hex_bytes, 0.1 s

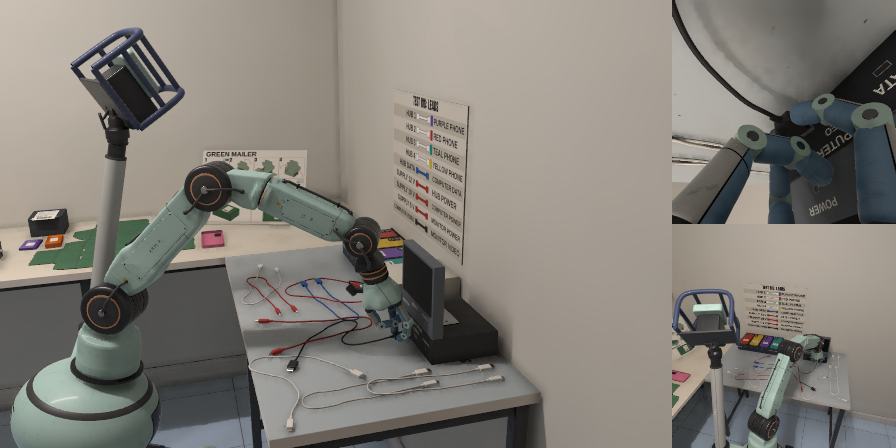R 120 669 1265, 28 96 1, 91 -27 32, 26, tips 0 28 100, 14 6 136, -19 5 139. Base. Camera 710, -1 30 95, 100 2 0

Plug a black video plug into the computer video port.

8428158467D97D07BBECC800800800800800800800800800800800800
